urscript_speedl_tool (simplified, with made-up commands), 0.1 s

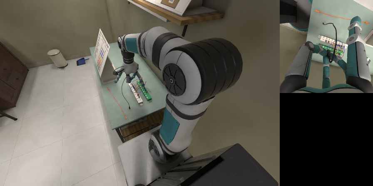R -63 483 499, 0 100 0, 17 0 99, 3, tips 0 -9 132, 95 -31 143, 7 11 134, -4 4 129, -89 -29 145. Base. Head -25 51. Camera 780, 0 78 63, 100 0 0

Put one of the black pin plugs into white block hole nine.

speedl(in_tool([0.042, 0.076, 0.022, 0.00, 0.00, 0.00]), a=5)
rq_move(255)
set_thumb([0.000, 0.000, 0.000])
set_index([0.000, 0.000, 0.000])
set_middle([0.000, 0.000, 0.000])
set_ring([0.000, 0.000, 0.000])
set_little([0.000, 0.000, 0.000])
set_base([0.000, 0.000, 0.00])
set_head([0.00, 0.00])
